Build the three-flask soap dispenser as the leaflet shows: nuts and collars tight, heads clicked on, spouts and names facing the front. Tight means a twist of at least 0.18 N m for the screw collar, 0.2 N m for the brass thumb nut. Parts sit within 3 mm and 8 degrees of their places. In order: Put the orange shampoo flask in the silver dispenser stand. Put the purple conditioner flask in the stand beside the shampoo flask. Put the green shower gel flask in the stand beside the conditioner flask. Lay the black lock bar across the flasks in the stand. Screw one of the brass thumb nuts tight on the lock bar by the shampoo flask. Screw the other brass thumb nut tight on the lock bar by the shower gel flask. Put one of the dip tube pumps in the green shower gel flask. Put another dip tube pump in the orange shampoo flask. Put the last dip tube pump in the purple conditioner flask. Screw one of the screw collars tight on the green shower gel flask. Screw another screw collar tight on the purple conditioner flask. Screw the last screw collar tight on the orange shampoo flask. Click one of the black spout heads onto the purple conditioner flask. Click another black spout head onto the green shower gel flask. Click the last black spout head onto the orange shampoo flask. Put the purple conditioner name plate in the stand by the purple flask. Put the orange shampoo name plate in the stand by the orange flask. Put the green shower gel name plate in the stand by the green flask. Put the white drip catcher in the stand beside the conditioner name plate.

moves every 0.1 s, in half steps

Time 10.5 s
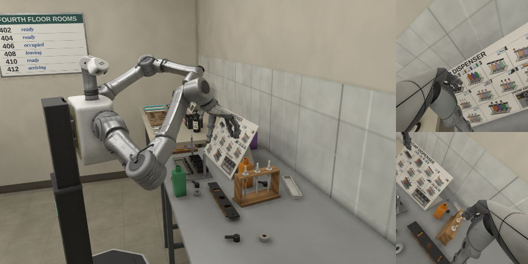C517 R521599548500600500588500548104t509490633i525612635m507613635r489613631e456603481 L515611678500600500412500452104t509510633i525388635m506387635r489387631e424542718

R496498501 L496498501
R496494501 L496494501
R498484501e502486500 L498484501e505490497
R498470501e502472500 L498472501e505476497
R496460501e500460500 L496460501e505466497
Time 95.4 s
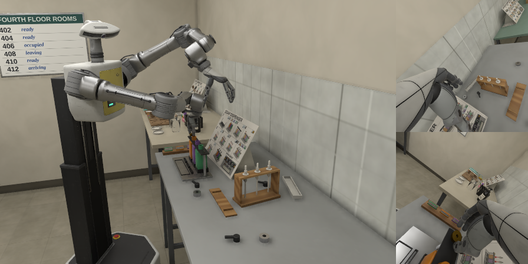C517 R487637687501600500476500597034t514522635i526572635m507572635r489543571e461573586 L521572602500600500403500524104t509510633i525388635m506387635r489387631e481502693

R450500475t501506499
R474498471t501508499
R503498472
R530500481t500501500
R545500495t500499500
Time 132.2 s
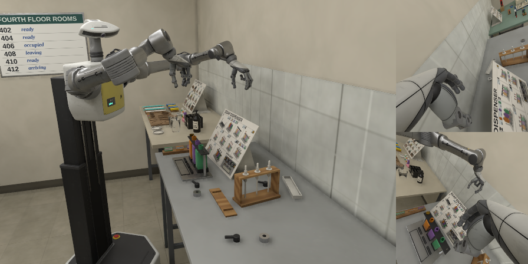C517 R478555620500600501577499564033t515526634i526575636m507575635r489543571e433525523 L559572692500600499416500554054t513482634i525412636m506412635r489457570e473542762

R479474377498512501500 L545496610t500490499i500506499m500506499r500500499
R479478377498512501500 L543510608502496499500t499507501i500497500m500498501r500500501
R478476379500512502500 L542528603t499505500i500498500
R478476379500510502500 L536558587
R480478380498510501500 L524586562
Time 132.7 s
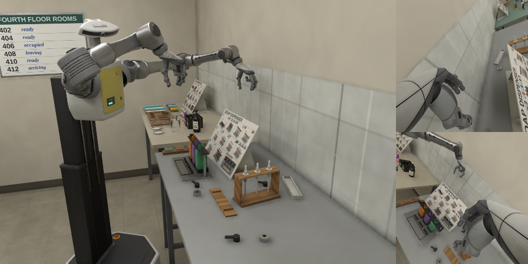C517 R473550588500600501583500556033t515526634i526575636m507575635r489543571e405523505 L570581719500600500415500553060t512487634i525411635m506411636r489457571e470544767

R480476380498512500500 L515606541
R478476379500512500500 L509616529
R478476379500512502500e405486485 L507618522
R480476380498512501500e417482494 L507618520
R480476380498512501500 L507618520
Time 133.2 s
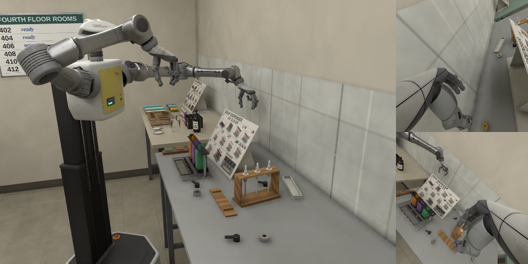C517 R468544556500600500588500547033t515526634i526575636m507575635r489543571e377520499 L574612726500600500415500553061t512488634i525411635m506410636r489457571e469557767

R480478380500512500500 L507620522500498500500
R480478382500512500500 L507620520e509556473
R479478386498510501500 L507618520e513558466
R482480399498510501500 L509614521e514556458
R485486420498508500500 L507614520
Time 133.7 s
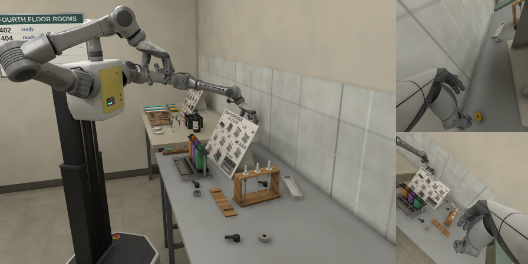C517 R464539529500600501592500539033t515526634i526575636m507575635r489543571e361517500 L576641732499600500415499552061t512488634i525411635m506410636r489457571e471572761

R490488442498506500500 L508600518
R491490461 L504582516
R493494478498502501500 L501558511
L501534506
R496498499500502500500 L499516504
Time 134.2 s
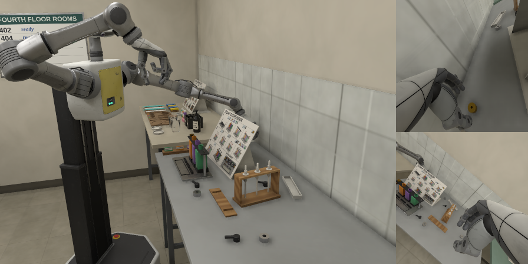C517 R463537519500600500593500536033t515526634i526575636m507575635r489543571e358517500 L578662736499600500415500552061t512488634i525411635m506410636r489457571e474583749

R498498501 L498504501500500498500
hold
hold
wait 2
R499498504
L496496501
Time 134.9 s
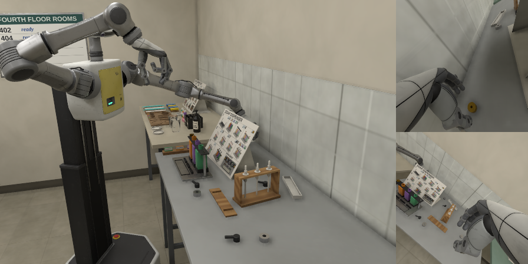C517 R463537519500600500594500535033t515526634i526575636m507575635r489543571e358517500 L578662736500600500415500552061t512488634i525411635m506410636r489457571e474583749

R499498504
hold
hold
L496516501500498500500t500498500i500501500m500501499
L494532501t501495500i500505500m500505499
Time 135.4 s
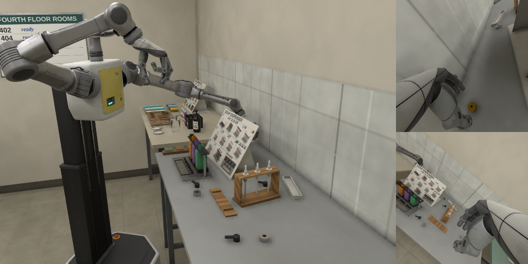C517 R464537520500600500594500535033t515526634i526575636m507575635r489543571e359517500 L578663736500600500415500552061t512488634i525411635m506411636r489457571e475584748

L494540501t501494500m500505500
L496536501i500505500m500504500
L496528499t501496500i500505500m500504500
L494516499t501496500i500505500m500505500
L494504499i500505500
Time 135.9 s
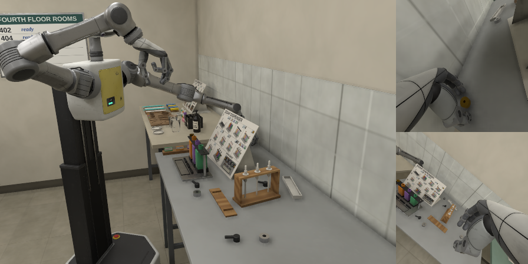C517 R464537520500600500594500535033t515526634i526575636m507575635r489543571e359517500 L578672736500600500414500552046t513481634i525419635m506418635r489457571e478587737

Lt501497500i500505500m500504500
Lt501496500i500505500m500505500
L494498501i500505500
Lt501496500i500505500m501505500
Li500505500m501505500
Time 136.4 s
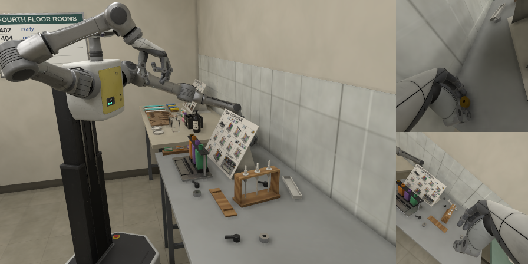C517 R463537520500600500594500535033t515526634i526575636m507575635r489543571e359517500 L578672736500600500414500552035t514476634i525425635m507425635r489457571e479587736

Lt501496500i500505500m500505500
Lt501496500i500505500m500505500
Li500505500m500505500
Lt501496500i500506500m500505500
Li500506500m500505500
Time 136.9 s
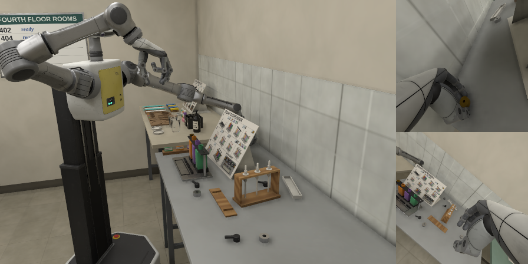C517 R463537520500600500594500535033t515526634i526575636m507575635r489543571e359517500 L578672736500600500414500552023t515471634i526432636m507433635r489457571e479587736

Lt501496500i500506499m500505500
Lt500501500i500501499m500505500
Lt500497499i499503499m500501499
Lt501489498i499506499m500503498r500500498
Lt502482496i498509498m499505497r500500497
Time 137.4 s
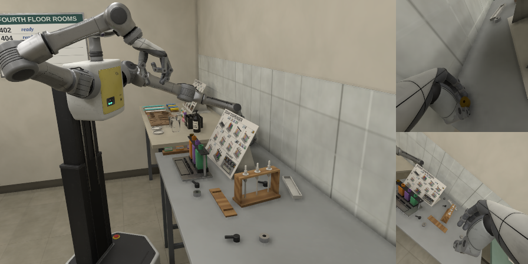C517 R464537520500600500594500535033t515526634i526575636m507575635r489543571e359517500 L578672736500600500414500552019t515471634i526434636m507436635r489457571e479587736

Lt502480495i498511497m499507497r500500497
Lt502481494i498512496m499509496r500500497
Lt502481495i498513496m500508497r500500497
L494498501t501481495r500500497
L494480501t501481495r500499497
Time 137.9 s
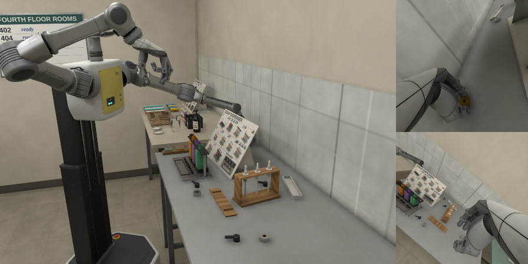C517 R464537520500600500594500535033t515526634i526575636m507575635r489543571e359517500 L578672736500600500414500552017t515469634i526434636m507437635r489457566e479587736

L492458498t501481494r500499497
R495498503 L488428491500502500500t501483495i498511496m500506498r500499497e473468584
L482406481498504500500t501481494i498512496m499507497r500499497
L479392476498504500500t501481494
L480384472498506500500t501481494r500499499
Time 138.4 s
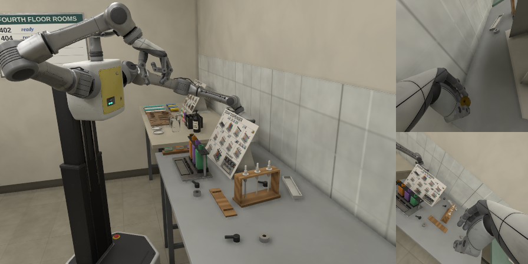C517 R463537520500600500594500535033t515526634i526575636m507575635r489543571e358517500 L576657733500600500415500553016t515469634i526435636m507437635r489455561e471579757

L482380473t501481494m500507497r500498499
L484376473498506501500t501481494e494436532
L484376473498506501500t501481494
L484378473500506502500t501481494
L482378473500506502500t501481494
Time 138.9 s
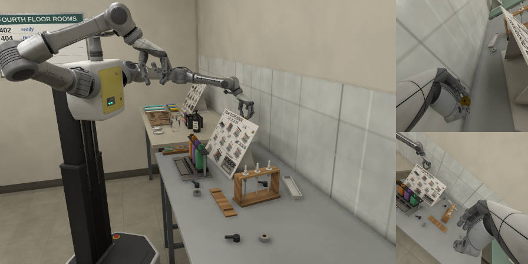C517 R464537520500600500594500535033t515526634i526575636m507575635r489543571e359517500 L571623725500600500418500558016t515469634i526434636m507438635r489453560e468563768

L482378473498506500500t501481494
L475392461498508500500t501481494
L465408442500512502500t501481494m500506497e507456498
L454442421500516502500t501481494
L443474404500520502500t501481494
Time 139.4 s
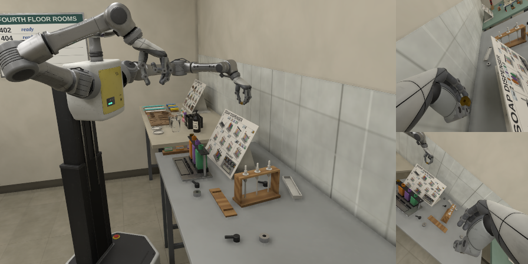C517 R463537520500600500594500535033t515526634i526575636m507575635r489543571e359517500 L563598712500600500424500565016t515469634i526434636m507438635r489453560e467551770

L440492394500522502500t501481494
L440496394498522501500t501481494i497513495
L438496394498520501500t501481494
L438496394500522500500t501481494
L437498396500522500500t501481494i498513496e527508465
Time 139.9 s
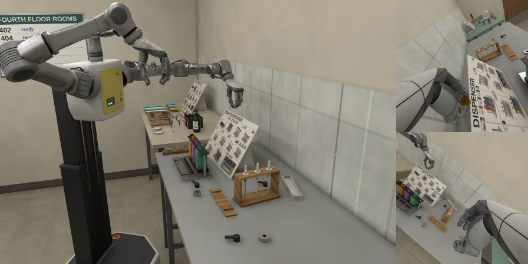C517 R464537520500600500594500535033t515526634i526575636m507575635r489543571e359517500 L548597684500600501438500578016t515469634i526434636m507438635r489453560e470553766

L437498396498522501500t501481494e528510462
L437498396498520501500t501481494e532514454
L439498396500520500500t500483495i498512496m500505498e533512450
L439498396500522500500t500482495
L439498396498522501500t500483495
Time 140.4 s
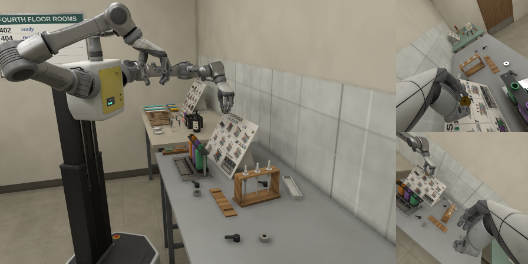C517 R463537519500600500594500535033t515526634i526575636m507575635r489543571e359517500 L532597655500600501454499589016t515469634i527434636m507437635r489453560e478556754

L440516403498520501500t500485496i497511496m499505498
L444536410500518500500t500487496i497510496m499504498
L453564424500516500500t500487496
L461588441498512500500t500486496i498510497
L469600451498510500500t500484496i498511497
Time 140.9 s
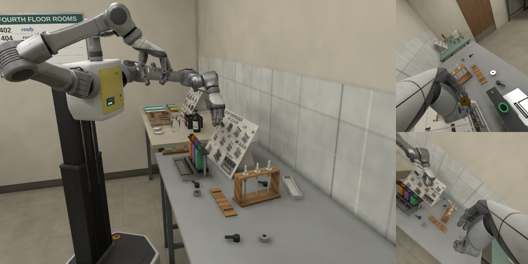C517 R463537519500600500594500535033t515526634i526575636m507575635r489543571e359517500 L519611632500600501469499595017t515469634i526435636m506438635r489453560e484567740

L470600455498510500500t500482495m500505498
L467584459498508500500t500480494i498513496
L465566465498506500500t500481494m500506498
L460548471t500481494i498513495
L456532477t499486496i498511496m500504499
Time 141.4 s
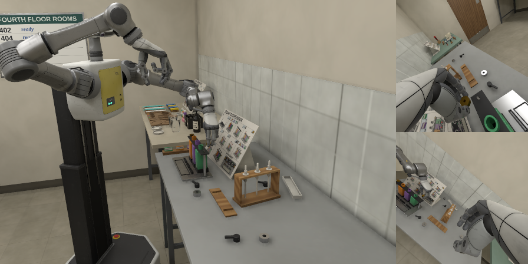C517 R463537519500600500594500535033t515526634i526575636m507575635r489543571e359517500 L510631621499600500475499597016t515469634i526434636m507437635r489453560e483581731

L463520485t499487497m500503499
L474512489t499487497i498510497
L486506497t499486496
Lt499486496
Lt499486496
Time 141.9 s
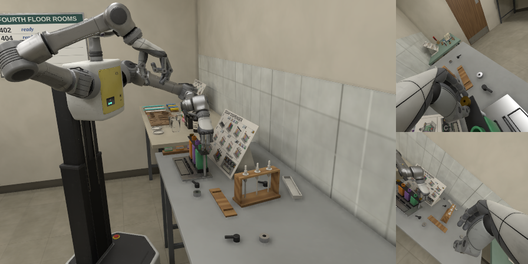C517 R463537519500600500594500535033t515526634i526575636m507575635r489543571e359517500 L505635618500600500475500597017t515469634i526434636m507437635r489453560e482586729

Lt499486496
Lt499486496
Lt499486496
Lt499487496
L499498504t499487496
Lt499487496
L499498504t499486496
Lt499486496
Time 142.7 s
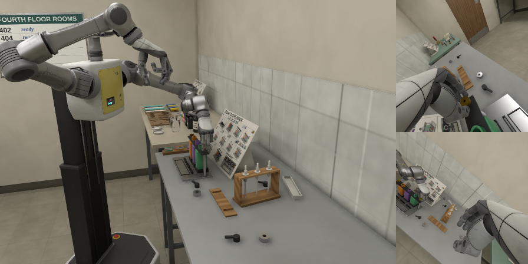C517 R463537519500600500594500535033t515526634i526575636m507575635r489543571e359517500 L505635618500600500475500597017t515469634i526434636m507437635r489453560e482586729

Lt499487496
L499500504498500500500t499487496
L501500504494500499500t499487496
L503502505492502498500t499487497
L501504504t499487497
L499508504t499487497
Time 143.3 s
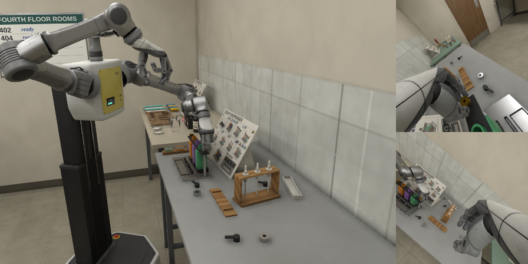C517 R463537519500600500594500535033t515526634i526575636m507575635r489543571e359517500 L506636618500600496476504597017t515469634i526434636m507437635r489453560e481587731

L497510503t499486496
L497510503t499485496i498512496m500505498
Lt499486496m500504498
Lt499486496
L499498504t499484496i497512496m500505498
Lt499484496
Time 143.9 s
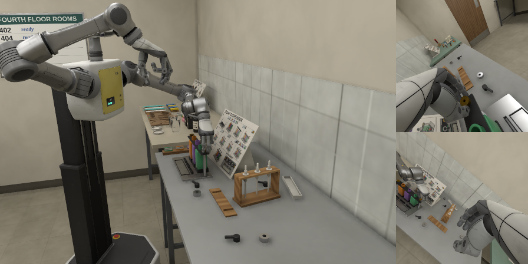C517 R463537519500600500594500535033t515526634i526575636m507575635r489543571e359517500 L506637618500600496476504597017t515469634i527434636m507437635r489453560e480588731

Lt499484496
Lt499485496
Lt499485496
Lt499485496
L497498503502500500500t500492498i499506498m500503499
L497498503506500501500t500499500i500501500m500500501
L499498504506500499500t500501500i500499500m500499500
L502498507
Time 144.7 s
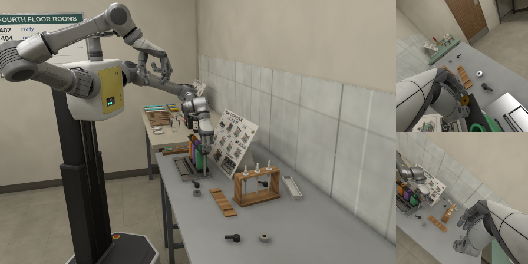C517 R464537519500600500594500535033t515526634i526575636m507575635r489543571e359517500 L506637618500600499476501597019t515469634i527432637m507436636r489453560e481587730

L509498513t500501500i499500500m500499499
L521498522t500502500i499500500
L510498525t499505500i499498499m500495500
L479500519i498498497m500492500r500502505
L455500505t500502500i498502497
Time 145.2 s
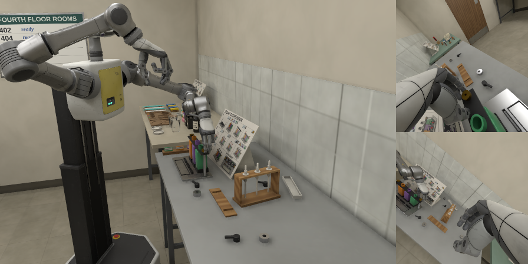C517 R464538519500600500594500535033t515526634i526575636m507575635r489543571e359517500 L506637622501600500475501597034t515474634i526418637m507429636r489454563e480586733

L447498489t500499500i498508497r500501506
L454498476t500497500i499511497r500501506
L474498471i499507498m500507498r500501505
L508498477i501501501m500506498r500502504
L536498486500500502500i501499502m500502500r500501502
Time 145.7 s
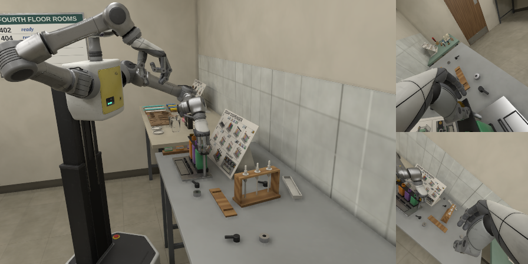C517 R463537519500600500594500535033t515526634i526575636m507575635r489543571e359517500 L501637616500600500476500597027t515471634i525428635m507428635r489457571e480589728

L549500502m500500501
L549498518m500499500
L535496527t501494499
L511496532
L483496529t500499500
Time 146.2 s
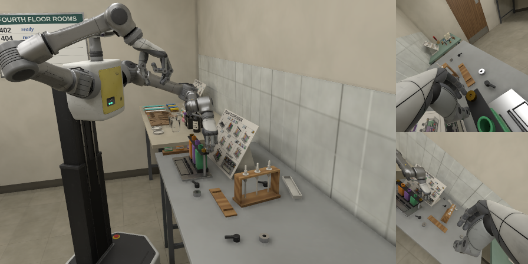C517 R464538519500600500594500535033t515526634i526575636m507575635r489543571e359517500 L510637620499600500476500597027t515471634i526428636m507427635r489457571e481585730

L460498519
L450498502
L445500489
L456500479t500501500i499510498m500502500
L478500474m500507499
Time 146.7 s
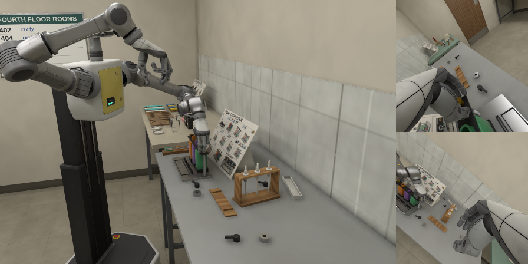C517 R463537519500600500594500535033t515526634i526575636m507575635r489543571e358517500 L499637618500600500475500597028t515471634i526428635m507425636r489457571e480589731

L510500478i500501500m500506499
L534500486i500499501m500501500
L547498501
L549498518i500499500
L536498528t501494499
